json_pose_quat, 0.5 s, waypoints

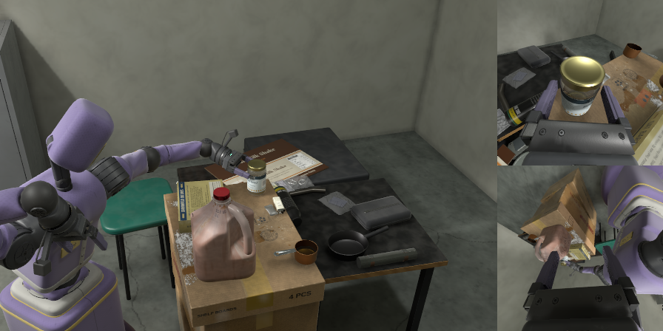R 325 -133 904, 3 40 -91, -91 -37 -19, 68. L 314 595 683, 98 5 -21, 5 -100 0, 68. Camera 1018 -683 1622, -41 74 -53, 87 49 1
{"right": {"position": [0.325, -0.133, 0.904], "rotation": [0.182, -0.821, 0.532, 0.100], "gripper": 0.068}, "left": {"position": [0.314, 0.595, 0.683], "rotation": [0.014, -0.777, -0.020, -0.629], "gripper": 0.068}}

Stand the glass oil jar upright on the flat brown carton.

{"right": {"position": [0.325, -0.133, 0.905], "rotation": [0.182, -0.822, 0.530, 0.103]}, "left": {"position": [0.270, 0.591, 0.741], "rotation": [0.014, -0.776, -0.019, -0.630]}}
